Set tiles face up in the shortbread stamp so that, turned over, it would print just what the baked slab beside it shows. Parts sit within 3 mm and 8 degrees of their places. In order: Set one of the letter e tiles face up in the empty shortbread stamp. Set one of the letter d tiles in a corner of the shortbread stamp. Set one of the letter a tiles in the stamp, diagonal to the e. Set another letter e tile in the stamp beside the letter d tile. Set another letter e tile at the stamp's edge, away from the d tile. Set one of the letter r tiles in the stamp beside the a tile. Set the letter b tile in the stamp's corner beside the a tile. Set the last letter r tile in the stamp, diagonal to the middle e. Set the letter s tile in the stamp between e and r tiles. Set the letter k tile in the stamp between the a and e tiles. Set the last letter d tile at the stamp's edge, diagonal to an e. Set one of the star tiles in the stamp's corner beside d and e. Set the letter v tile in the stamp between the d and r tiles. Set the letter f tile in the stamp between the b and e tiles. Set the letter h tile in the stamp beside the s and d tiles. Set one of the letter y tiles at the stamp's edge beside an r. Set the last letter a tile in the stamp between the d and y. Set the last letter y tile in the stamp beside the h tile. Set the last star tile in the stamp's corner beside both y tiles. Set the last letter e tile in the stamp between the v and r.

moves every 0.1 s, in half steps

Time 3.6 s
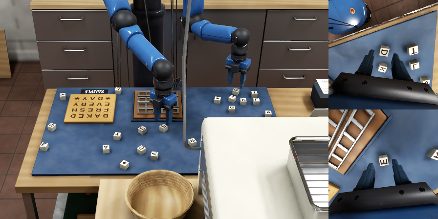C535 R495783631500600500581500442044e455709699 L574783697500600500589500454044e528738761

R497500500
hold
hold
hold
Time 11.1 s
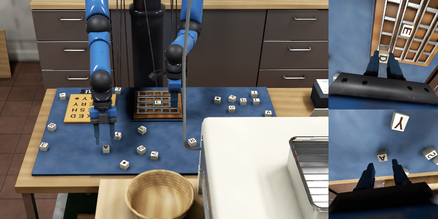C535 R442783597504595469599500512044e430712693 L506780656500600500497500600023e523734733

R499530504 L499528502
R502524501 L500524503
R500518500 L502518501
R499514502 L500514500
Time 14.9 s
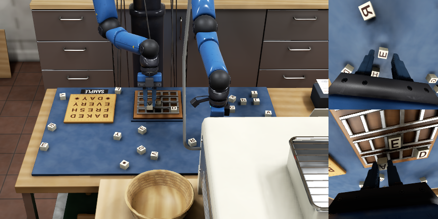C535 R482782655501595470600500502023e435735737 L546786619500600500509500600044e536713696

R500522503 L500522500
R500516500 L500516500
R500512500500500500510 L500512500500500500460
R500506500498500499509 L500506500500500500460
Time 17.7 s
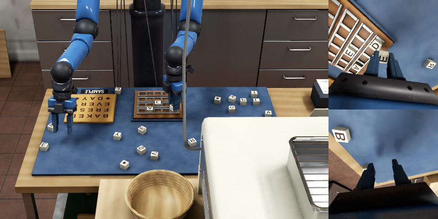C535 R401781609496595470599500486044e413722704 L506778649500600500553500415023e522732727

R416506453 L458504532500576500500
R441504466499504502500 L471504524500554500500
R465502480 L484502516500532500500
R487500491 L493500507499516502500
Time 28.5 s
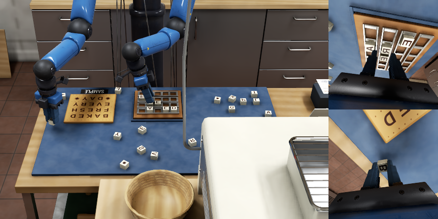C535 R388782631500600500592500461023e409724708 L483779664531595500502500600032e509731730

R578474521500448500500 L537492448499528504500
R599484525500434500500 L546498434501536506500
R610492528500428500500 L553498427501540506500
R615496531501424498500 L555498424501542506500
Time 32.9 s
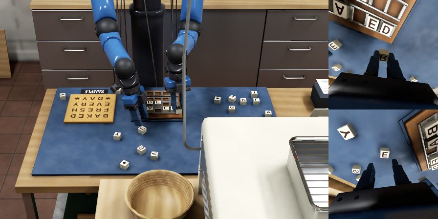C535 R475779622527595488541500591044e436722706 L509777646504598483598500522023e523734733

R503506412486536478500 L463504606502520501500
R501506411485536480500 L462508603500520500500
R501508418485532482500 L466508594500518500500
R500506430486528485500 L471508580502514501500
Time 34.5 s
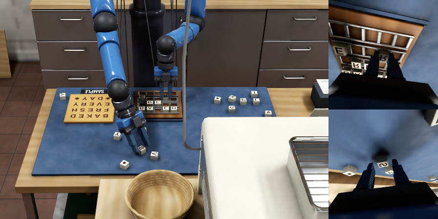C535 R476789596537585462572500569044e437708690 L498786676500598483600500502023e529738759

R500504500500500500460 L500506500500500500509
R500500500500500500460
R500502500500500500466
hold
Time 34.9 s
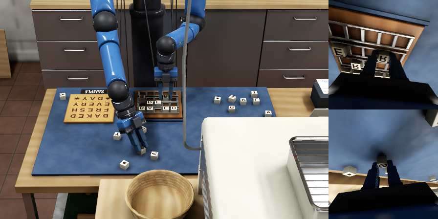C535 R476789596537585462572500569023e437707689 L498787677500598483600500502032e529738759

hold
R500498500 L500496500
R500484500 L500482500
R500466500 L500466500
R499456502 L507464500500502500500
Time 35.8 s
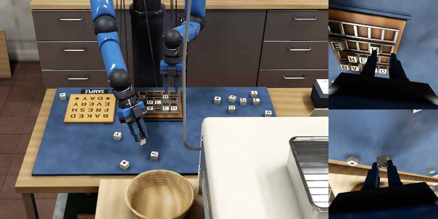C535 R476778597535585460575500566023e437716698 L504779677499599484600500497032e530738761

R519492553500558500500 L579498506506520499500
R522494566500570500500 L579500506506520499500
R522494574500576500500 L576500507504518498500
R521494578500580500500 L574500505504518498500
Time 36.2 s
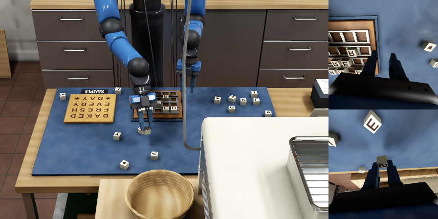C535 R481777610514585449596500527023e441726714 L520779678497599489598501482032e529738763

R522496581500584500500 L574502505507518497500
R524500585500586500500 L577504505507520497500
R527502587502586501500 L580504504505520496500
R528502590502588501500 L581506506505520496500
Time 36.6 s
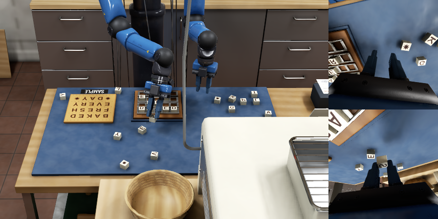C535 R486776630478585452590500457023e449727721 L539780680497600493594501466032e529738761

R527502594502588501500 L581508506505520496500
R530504597502588501500 L581508506505520496500
R532506598501588498500 L581510506505520496500
R529506591501582498500 L574510505505520496500
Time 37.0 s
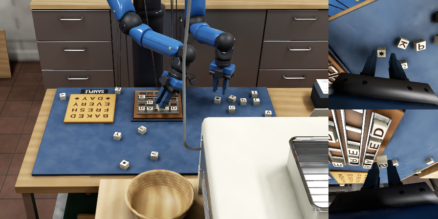C535 R492777651453585475545499411023e461721720 L557782682498600498588501452032e530738756

R526506582503572500500 L567508503503518495500
R521504564503554500500 L549506503502512497500
R513504541503536500500 L530502502502508497500
R508502520503518500500 L513500502
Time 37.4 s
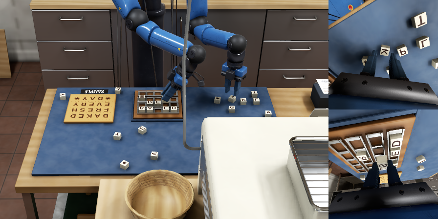C535 R496778664447585495507499400023e467716718 L568783682499600500583500444032e533738752

R503500507 L504500501
hold
hold
R502514501 L498516499
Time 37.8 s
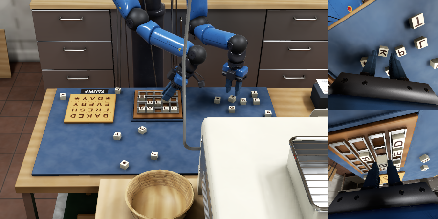C535 R496778666447585499502500400023e467716717 L569783682500600500582500443032e533738752

R502530501 L500530500
R500530503 L500530500
R500522503 L500522500
R500516500 L499516502
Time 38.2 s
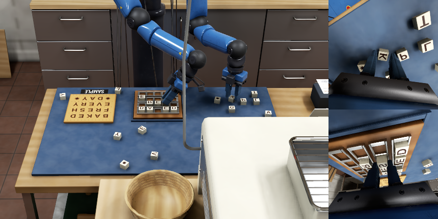C535 R497784666446584499502500400023e469714717 L569789682500600500582500443032e532738753

R500512500500502497510 L499510502500500500468
R501506498500502500509 L500504500
R500504500500500500500
hold
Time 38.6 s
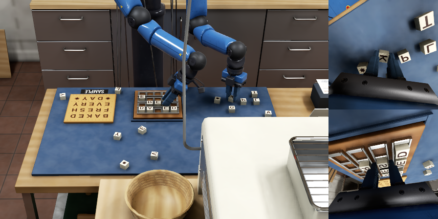C535 R497785666447585499502500400033e469714716 L569790683500600500582500443023e532738753

R501500498 L501498498
R501482498 L500484500
R498466499 L500466500
R490464493500496497500 L499456502
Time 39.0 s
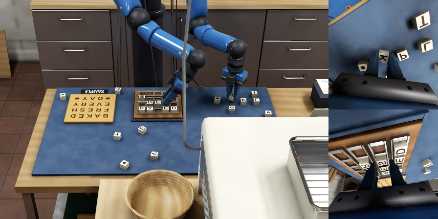C535 R497782666447585499502500400032e468715717 L569787682500600500582500443023e532738753

R479470485501494496512 L497456500500498500500
R461480468501490491500 L486468495500490500500
R444490451500484486500 L471480489500478500500
R429496438503478482500 L445486481500456500500
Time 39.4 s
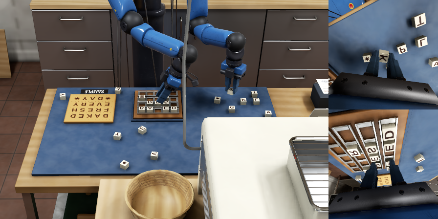C535 R491777661452588496508500400032e459721718 L567780682500600500585500447023e532738752

R422498431503476482500 L418490474500436500500
R420498432503478482500 L401492470499424502500
R427498437504478481500 L398494468499420502500
R430498439504478483500 L396496467499418502500
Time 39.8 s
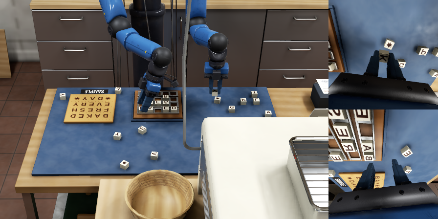C535 R472777644468594491527500404044e447725716 L546778675501600500600499501023e531738751

R430500439504478483500 L395498466500416503500
R430502439505478482500 L393500464500414503500
R429504438507478483500 L391500463499412502500
R426504439509478484500 L391502463499412502500
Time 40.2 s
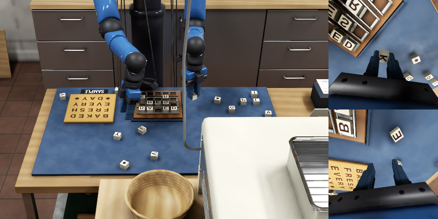C535 R457777630482598492543500410044e439724710 L523778667501600500579499561023e528737744

R423506439509478484500 L389504464499412502500
R426506439509478484500 L390504465499412502500
R432506443508478486500 L399506466499418502500
R439506450506480487500 L410506469499428502500
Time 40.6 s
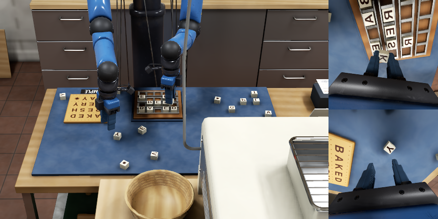C535 R441779617495600497558500418044e431716697 L500779659501600500526500597023e522735734

R458504466506486492500 L434504479499448502500
R475502480503492495500 L460502487499468502500
R489500492 L483500496500484500500
L497498500500494500500
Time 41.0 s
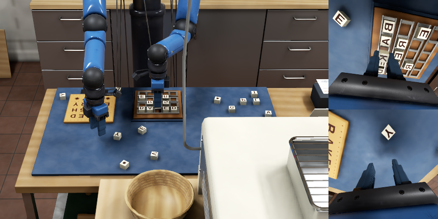C535 R434780611500600500563500423044e427710690 L490780655501600500498500600023e518733729

R502498501500500500500
R502498501
hold
hold
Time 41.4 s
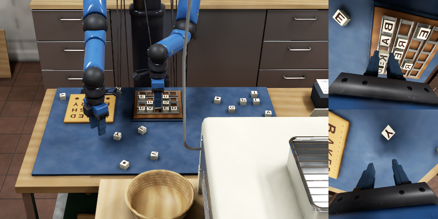C535 R434779611500600500564500423044e427710690 L490780656500600500498500600023e518733730

L501500498
hold
hold
hold
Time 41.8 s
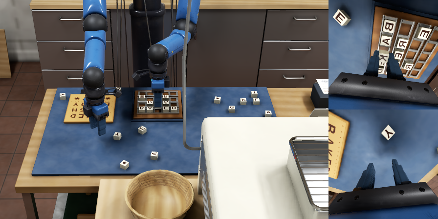C535 R434780611500600500563500423044e427710690 L490780655500600500498500600023e518733729

L500514500
L500528500
L502530501
L502522501
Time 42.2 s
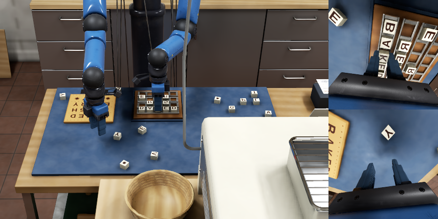C535 R434780611500600500563500423044e427710690 L490784655500600500498500600023e518733730

L500516500
L500512500500500500510
L500506500500500500509
hold
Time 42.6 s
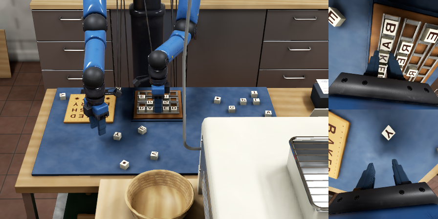C535 R434780611500600500563500423044e427710690 L490787655500600500498500600023e518733730

hold
hold
hold
L499496502
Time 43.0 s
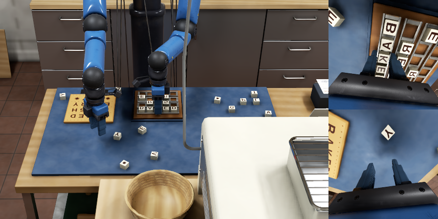C535 R434780611500600500563500423044e427710690 L490787655500600500498500600032e518733730

R504492498499500502500 L500480503
R506484492498498503500 L503464500500502500500
R511472484494496505500 L509458491500508500500
R517462475493494507500 L520458482501518498512
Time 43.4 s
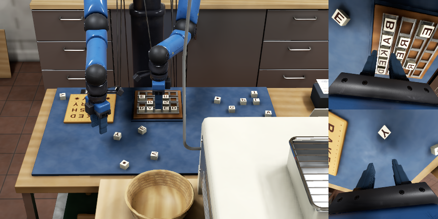C535 R436776609498600498565500424044e429709690 L491781655500600500501500600032e518733729

R522452469492492511500 L540456467501534496500
R524446466491490513500 L559452451497550493500
R525444464489490512500 L575446438496564492500
R525444464488490511500 L582440428497572491500
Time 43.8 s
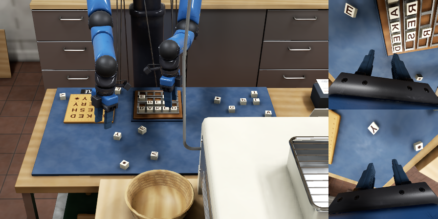C535 R442764601489599489570500429044e433705687 L505769643505600497542500591044e520730722

R525444464488490511500 L586438426495576489500
R526446462489490512500 L584440425494576491500
R526448462489490512500 L583440426493576493500
R526448462488490511500 L581440425490576493500
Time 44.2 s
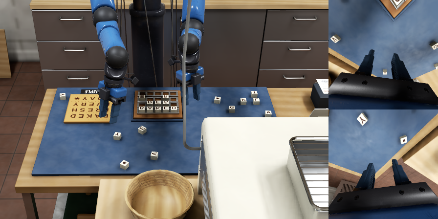C535 R447752593482596479576500435044e439699683 L524755626507599489585500553044e525724710

R525450464488490511500 L581444425489576495500
R527450465488490511500 L581444425490576498500
R525450464486490510500 L581444425488576499500
R525452464486490510500 L580448427488576499500
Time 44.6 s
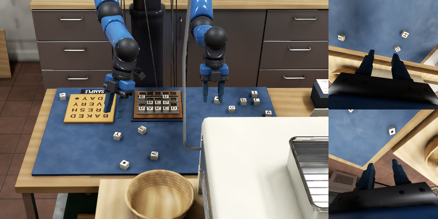C535 R453741585476592468580500441044e444693680 L542744610499598479600501499044e534715699

R526454462486490510500 L578448427488576499500
R526454462487492508500 L576448429489576502500
R525460468490492508500 L569454436491568503500
R521466473490492508500 L559460446492558504500
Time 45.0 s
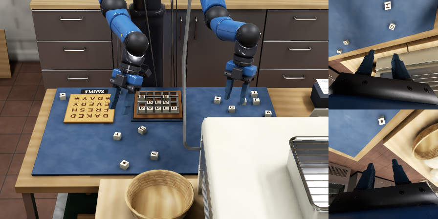C535 R459732577473587458584500446044e448685677 L558733595484596476585501448044e547699686

R514476480491494506500 L541472463493542503500
R508484489 L522482479494526501500
R502492497 L507492493
L501496498
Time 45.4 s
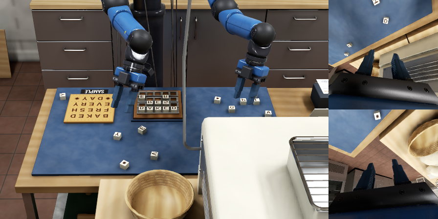C535 R461729575472585455585500448044e450681676 L563730591479595477575500434044e553687681

hold
L500500500500500500500
hold
hold
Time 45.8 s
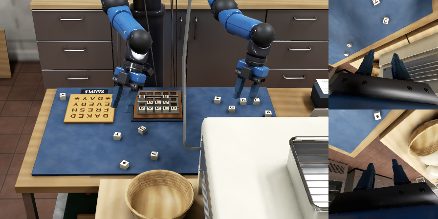C535 R461729575472585455585500448044e450681676 L563730591479595477575500434044e553687681

hold
R499504502 L499504502
R499514502e499520502 L499512502e498514499
R500526500e499534502 L499524502e498528499
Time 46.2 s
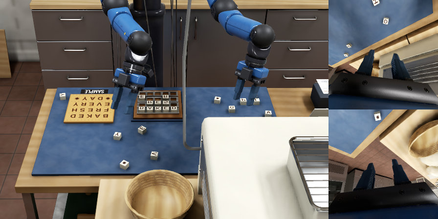C535 R460732575472585455585500448044e450683677 L563732591479595477575500434044e553688681

R500536500e500542500 L500536500e498538499
R501540498e500544500 L500544500e500540500
R500550500e499546502 L500552500e500544500
R500552500e500546500 L500552500e500544500
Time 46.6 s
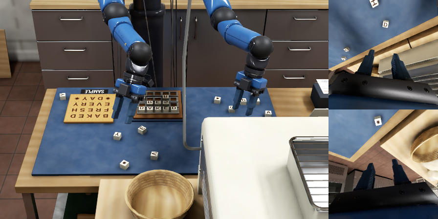C535 R461740575472585455585500448044e450692677 L563742591479595477575500434044e553698681

R500548500e500544500 L499546502e500544500
R500542500e500544500 L499542502e500544500
R500544500e499546502 L499544502e500544500
R500544500e499548502 L500544500e500542500
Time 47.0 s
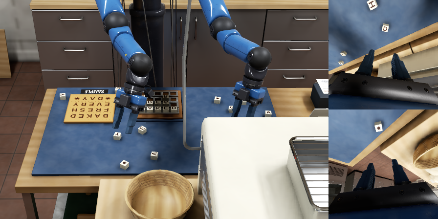C535 R460752575472585455585500448044e450702677 L563753591479595477575500434044e553708681

R500542500e499548502 L500542500e500542500
R500544500e499546502 L500544500e500544500
R500544500e500546500 L499544502e500544500
R500542500e499546502 L499542502e500544500
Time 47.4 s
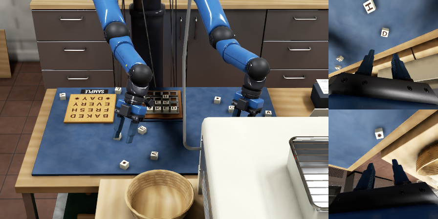C535 R460762575472585455585500448044e450712677 L563763591479595477575500434044e553718681

R500542500e499546502 L499542502e500544500
R500544500e500546503 L502544501e500542500
R500542500e500546503 L502544501e500542500
R500542500e500546503 L500542500e500542500
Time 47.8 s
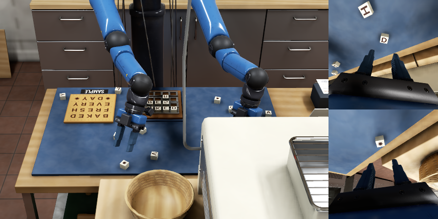C535 R460772575472585455585500448044e450722677 L563773591479595477575500434044e553728681

R499544502e500548503 L499542502e500544500
R499542502e500546503 L499542502e500542500
R500534500e500542500 L500534500e500538500
R500524500e500538500 L500524500e500532497
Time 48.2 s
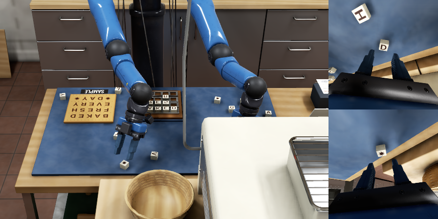C535 R460781575472585455585500448044e450731677 L563781591479595477575500434044e553737681

R502514501e502524501 L500512500e500520500
Re502508501 L499504502e500504500
Le500498500
hold
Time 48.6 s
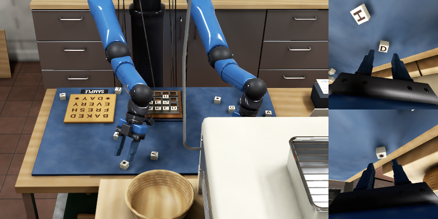C535 R461781575472585455585500448044e450734677 L563782591479595477575500434044e553740681

hold
hold
R498516499 L500514500
R497528500499498502500 L499528502
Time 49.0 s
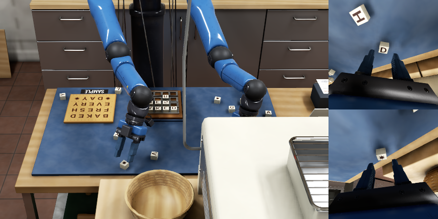C535 R460784575472585455585500448044e450733676 L563785591479595477575500434044e553740681

R497528500 L499530502
R500522500498500499500 L499522502
R500516500 L499516502
R500512503 L499512502
